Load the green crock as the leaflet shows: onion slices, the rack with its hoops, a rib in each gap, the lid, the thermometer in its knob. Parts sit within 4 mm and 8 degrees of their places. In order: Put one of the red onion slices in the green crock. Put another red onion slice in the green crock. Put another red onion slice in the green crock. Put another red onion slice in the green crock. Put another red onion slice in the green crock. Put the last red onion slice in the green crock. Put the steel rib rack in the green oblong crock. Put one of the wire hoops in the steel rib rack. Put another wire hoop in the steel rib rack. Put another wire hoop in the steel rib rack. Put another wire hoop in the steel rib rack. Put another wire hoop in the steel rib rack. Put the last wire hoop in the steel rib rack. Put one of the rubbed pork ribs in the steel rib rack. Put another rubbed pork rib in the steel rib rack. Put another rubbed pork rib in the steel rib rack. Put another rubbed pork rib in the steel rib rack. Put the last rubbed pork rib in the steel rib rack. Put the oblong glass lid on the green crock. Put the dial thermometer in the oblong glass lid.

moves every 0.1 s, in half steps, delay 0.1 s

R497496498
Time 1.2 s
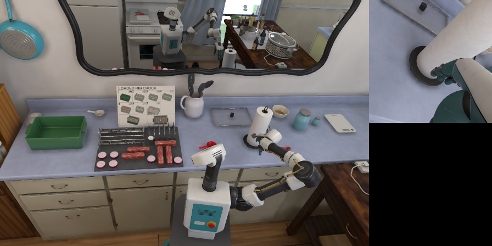C541 R642787531500600500509500600096t515488623i521606624m504606625r487607622l472604602e655720428

R497492498
R497484498e504492498
R497470498e502478497
R497458498e499462497
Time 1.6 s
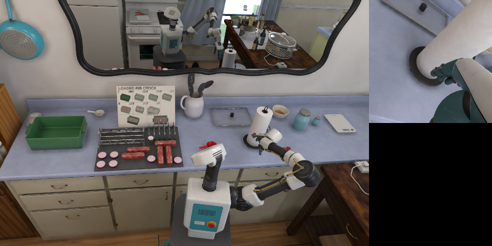C541 R642785531500600500509500600096t515488623i521606624m504606625r487607622l472604602e655719428

R498452496501500498500e496450499
R498444499e488440499
R497436501e478432500
R496442499e483438500
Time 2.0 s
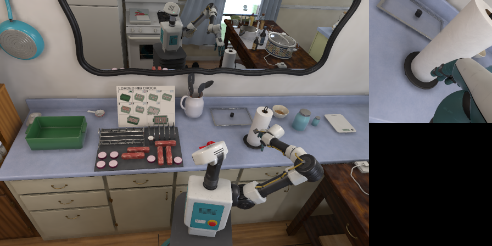C541 R642775531500600501509499600096t515488623i521606624m504606625r487607622l472604602e652708428

R496448499e492446502
R498454499e499450502
R500452500e496450502
R498452499e496450502
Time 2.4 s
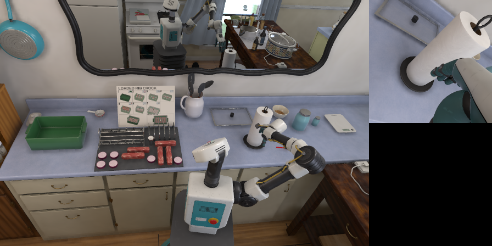C541 R642765531500600500509499600096t515488623i521606624m504606625r487607622l472604602e648695428

R496452499e496452502
R496450499e496450502
R497450501e496450502
R497454501e498452503
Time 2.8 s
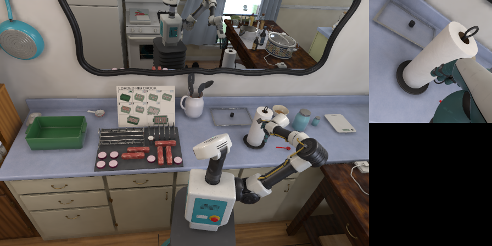C541 R642756531500600500509500600096t515488623i521606624m504606625r487607622l472604602e646684429

R497454501e498454503
R497456501e501456503
R497454501500500500500e502456501
R497454501e501454503
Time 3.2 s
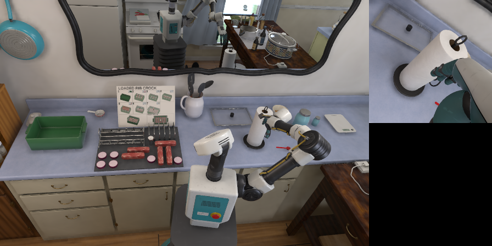C541 R642748531500600500509500600096t515488623i521606624m504606625r487607622l472604602e644674429

R497452501e501454503
R497452501e503456502
R497456501e506458502
R497456501e503458502
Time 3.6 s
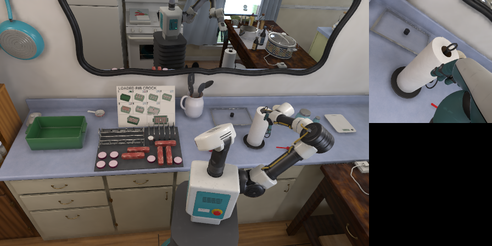C541 R642739531500600500509500600096t515488623i521606624m504606625r487607622l472604602e643664430

R497458501e506460502
R497464501500500500500e513466502
R497474501e516478501
Re514492500
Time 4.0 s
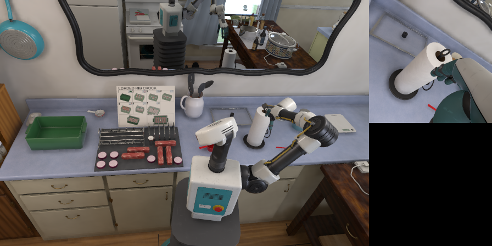C541 R642732531500600500509500600096t515488623i521606624m504606625r487607622l472604602e643656431

hold
hold
hold
hold
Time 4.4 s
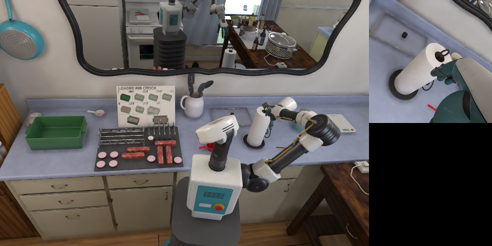C541 R642732531500600500509500600096t515488623i521606624m504606625r487607622l472604602e644654431

hold
hold
Ri501500500r500494501l500499500
Ri502500500m501500500r500467498l502482507
Rm502500500r502439474l505451500
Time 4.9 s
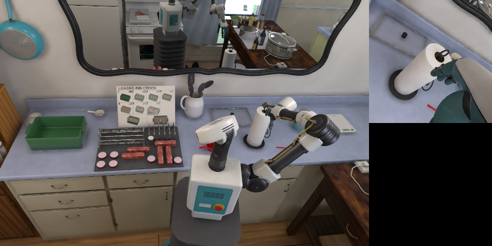C541 R642731531500600500509500600096t515488623i521606624m504606625r487605622l472604602e644654431

Rm502500500r502446453l507438474
Ri501500500r504472453l505458452
Rl503486463
Rr500499492l500502483
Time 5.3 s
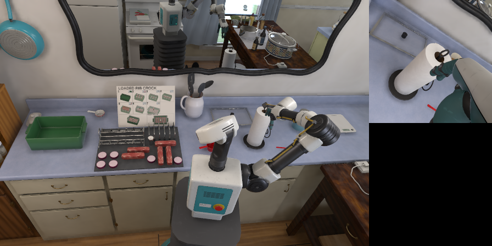C541 R642731531500600500509500600096t515488623i523605624m506606625r490540574l478537570e644654431

Rr500500498l500501496
Rr500501496l501500497
R498496499
R502498497r500500498
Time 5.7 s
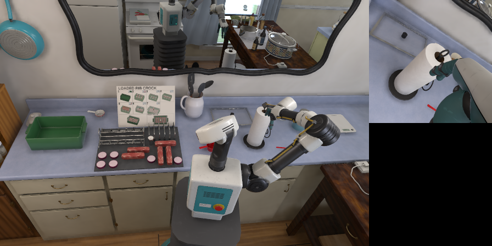C541 R642731531500600500509500600096t515488623i524605624m506606625r490540569l478539561e644654431

R508498496r500500499
R511500495
R515500493500498500500
R517502493
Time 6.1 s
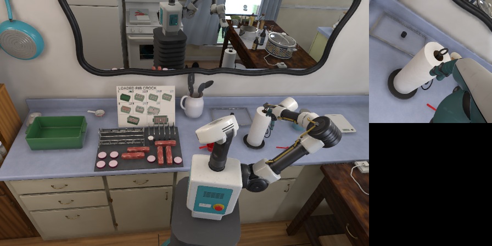C541 R644732531500600500509500600096t515488623i524605624m506606625r490540566l479539560e647656430

R521504490501498498500
R524506490
R527510489499498497500
R528510490499498497500
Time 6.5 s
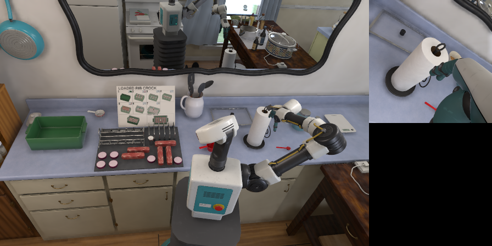C541 R649733529500600500507500600096t515488623i524605624m506606625r490540566l479539560e654662426

R530514489502498497500
R531516490502498497500
R531522490
R531524490501498498500
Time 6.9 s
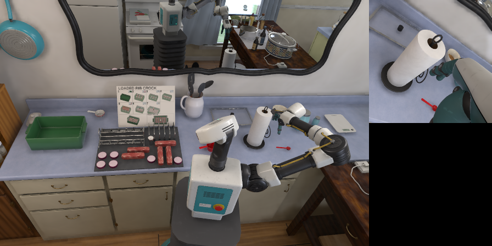C541 R655736527502600501506499600096t515488623i524605624m506606625r490540566l479539560e663674422

R529526493502498497500
R528528495
R525532495502500497500
R521534498502502497500
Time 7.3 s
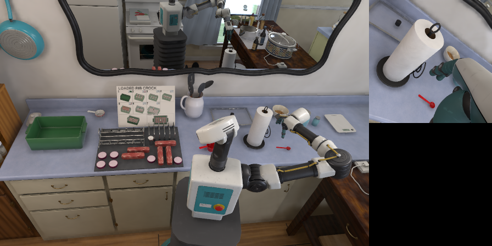C541 R662742525503600502505497600096t515488623i524605624m506606625r490540566l479539560e672690419

R517538500
R514538500502502497500
R509540504
R503540507501502498500e501606516
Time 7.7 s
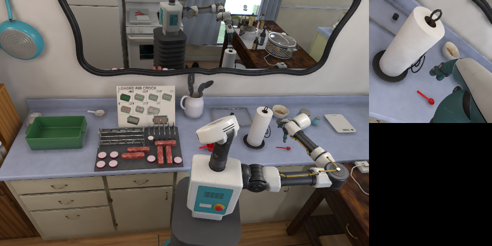C541 R667751525505600504506495600096t515488623i524605624m506606625r490540566l479539560e677721420

R503540507499504497500e493584514
R494540508500504500500e485600521
R490540510500504500500
R488536511500504500500
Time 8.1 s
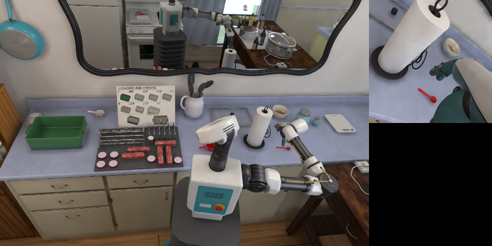C541 R667758526505600504508495600096t515488623i524605624m506606625r490540566l479539560e675734423

R483536510499504502500
R480534511499504502500
R476530510497504501500
R473526511497504501500
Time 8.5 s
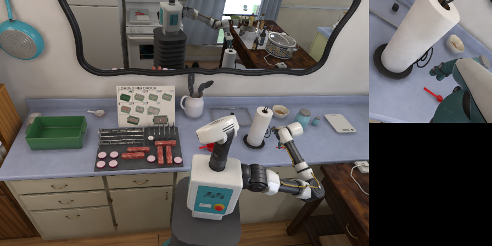C541 R665766528504600504511495599096t515488623i524605624m506606625r490540566l479539560e670751428

R473522511498502503500
R474520509498502503500
R475518507498502503500
R474516506496502502500
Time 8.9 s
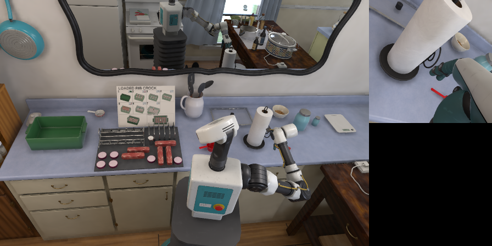C541 R660771530502600502513497599096t515488623i524605624m506606625r490540566l479539560e662764435

R477512506
R479510505499502502500
R482508505499502502500
R486504503
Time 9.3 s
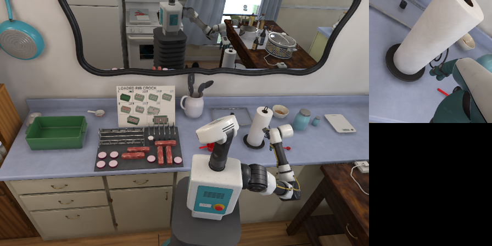C541 R656775531501600501514499599096t515488623i524605624m506606625r490540566l479539560e655771439

R489500502
hold
hold
hold
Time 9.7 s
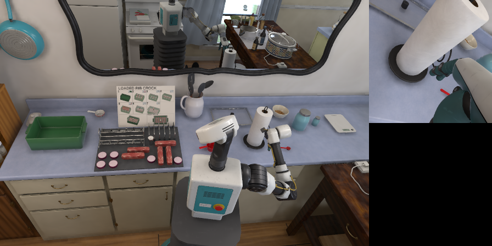C541 R654776531500600500515500599096t515488623i524605624m506606625r490540566l479539560e653773441

hold
hold
R496494499
hold
hold
R496496499
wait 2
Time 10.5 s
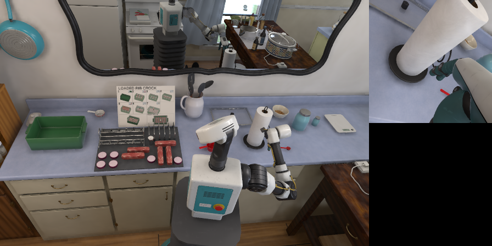C541 R654775531500600500515500599096t515488623i524605624m506606625r490540566l479539560e652773441

R497496501500492500500t500510501i500486501m500489500
R497498501500484500500t500512501m500488500
R498498499499480502500t500507501i500495500m500488500
R497496498499480502500t500505500i500498500m500495500
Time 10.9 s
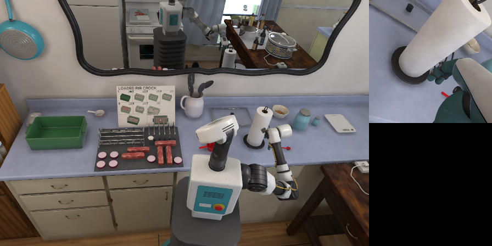C541 R654775531500600500508500600081t515498624i524592626m506596625r490540566l479539560e654772441

Rt500504500i500498500m500499500l500500499
Rt500514501i500492501m500496500r500500498l500501498
R497498501t500504500i500499500m500497500r500500499l500501500
Rt500498500m500499500r500500501l500500501
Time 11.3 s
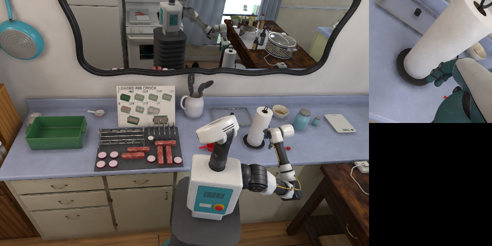C541 R654775531499600500501500600068t515507625i524589626m506591625r490540565l479539559e657769439

Rr500500501
hold
Rm500501500
B500503501
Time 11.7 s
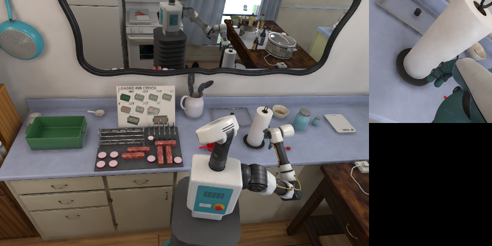C541 R654775531499600500501500600073t515502625i524591626m506591625r490540566l479539560e657769439

B499508504
B499514506
B498519509
B497525511
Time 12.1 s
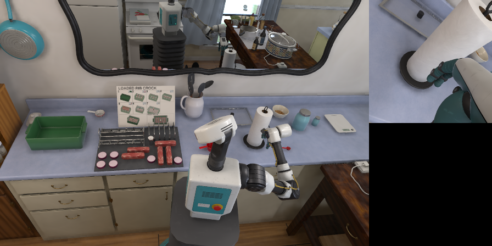C541 R649776532499600500500500600074t515502625i524591626m506591625r490540566l479539560e653769440

B497531514
B497536516
B496540518
B495546521
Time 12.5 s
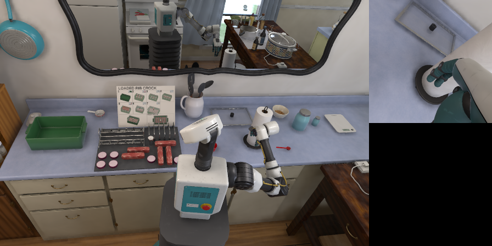C541 R630775536499600500495500600074t515502625i524591626m506591625r490540566l479539560e640770444

B494549523
B494554525
B493557526
B493560527
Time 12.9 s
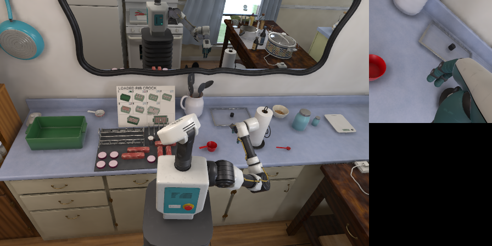C541 R600775541499600500489500599074t515502625i524591626m506591625r490540566l479539560e617769450

B493564529
B493565529
B492567530
B491569532
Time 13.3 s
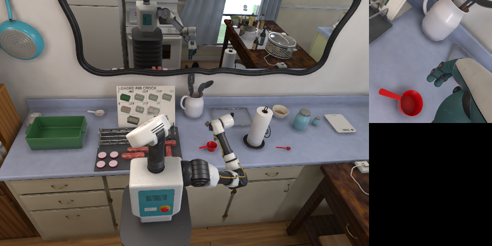C541 R563775544499600500480500598074t515502625i524591626m506591625r490540566l479539560e589769454

B491570533
B492569532
B492570532
B492570531
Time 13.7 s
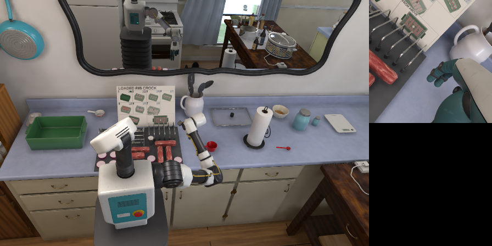C541 R521775543500600500471500596074t515502625i524591626m506591625r490540566l479539560e556769456

B492569531
B492567531
B492566530
B493562528
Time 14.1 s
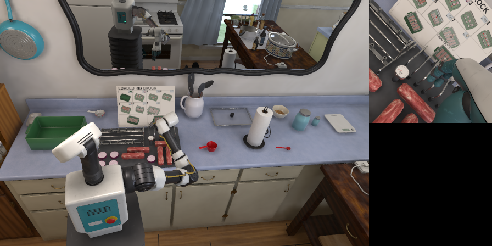C541 R481775539500600499462500593074t515502625i524591626m506591625r490540566l479539560e524769455

B493560527
B493556526
B494553524
B495549522
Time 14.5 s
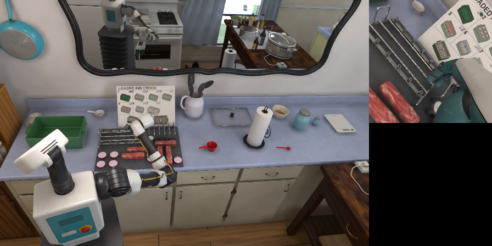C541 R447775532500600499455500589074t515502625i524591626m506591625r490540566l479539560e495769452

B495545521
B496539518
B496535516
B497530513
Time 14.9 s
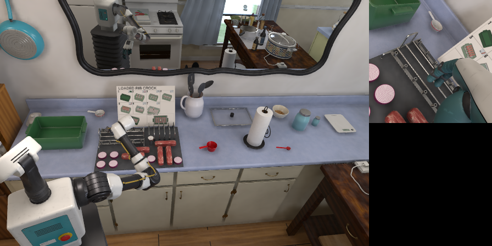C541 R423775525500600500450500587074t515502625i524591626m506591625r490540566l479539560e474769448

B497525511
B498518509
B499513506
B500507503
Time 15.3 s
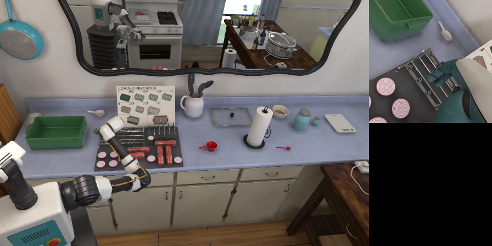C541 R410775521500600500447500585074t515502625i524591626m506591625r490540566l479539560e463769445

hold
hold
hold
hold
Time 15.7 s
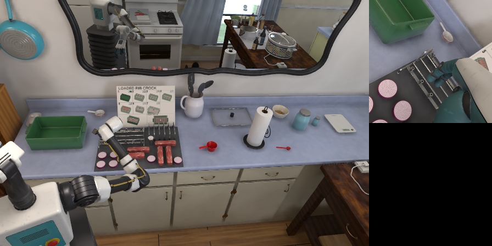C541 R409776521499600499447500585074t515502625i524591626m506591625r490540566l479539560e461769445

hold
R495494497
hold
hold
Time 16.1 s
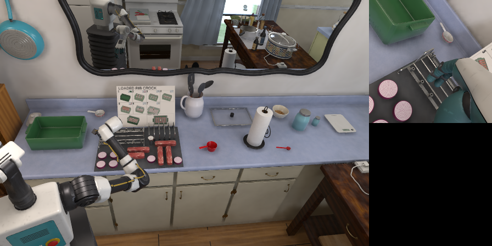C541 R409775521500600499447500585074t515502625i524591626m506591625r490540566l479539560e460769445

hold
hold
hold
R499522512500492500500
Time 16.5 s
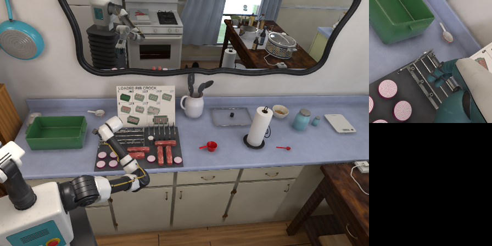C541 R409775521500600499447500585074t515502625i524591626m506591625r490540566l479539560e461769445

R500550524501486498500
R503584531501482498500
R503602531501482498500
R502616521500486500500
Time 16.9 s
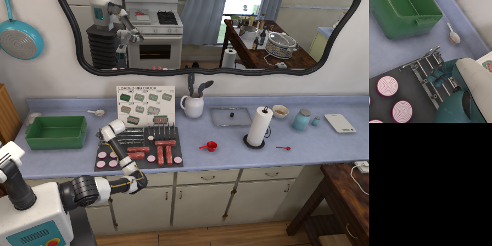C541 R409787526500600500440500580074t515502625i524591626m506591625r490540566l479539560e458772444

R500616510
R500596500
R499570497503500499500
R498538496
